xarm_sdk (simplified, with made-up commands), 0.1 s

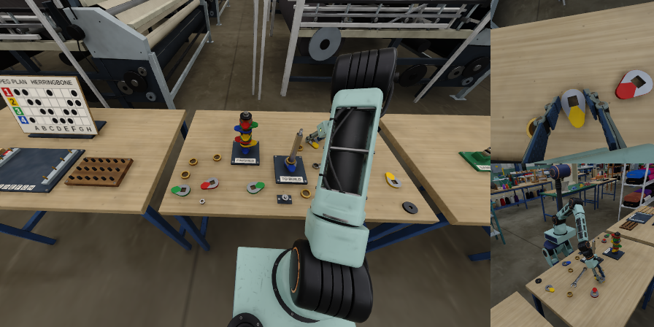R 668 -194 875, 48 11 -87, 21 -98 0, 55. Base. Camera -5 139 1487, 62 3 -78, 5 -100 0
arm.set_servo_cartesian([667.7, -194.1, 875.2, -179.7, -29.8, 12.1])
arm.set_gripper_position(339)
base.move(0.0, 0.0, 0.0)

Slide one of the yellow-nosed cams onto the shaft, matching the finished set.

arm.set_servo_cartesian([665.6, -192.2, 886.7, -179.7, -29.8, 13.1])
arm.set_gripper_position(313)
base.move(0.0, -0.2, 0.0)
